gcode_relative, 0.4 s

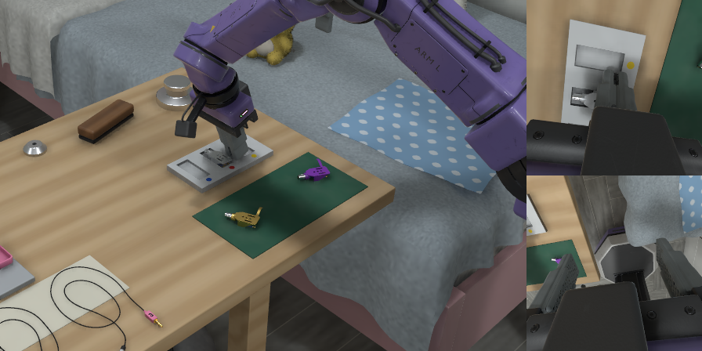R 563 6 198, 0 0 -100, 0 -100 0, 94. L 575 235 26, -1 -33 -94, -100 -1 1, 3. Camera -255 1076 821, 55 -60 -58, -71 -70 5

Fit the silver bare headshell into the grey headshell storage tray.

T2 G91 G1 X0.0 Y0.0 Z0.0 A0.0 B0.0 C0.0 S29.5
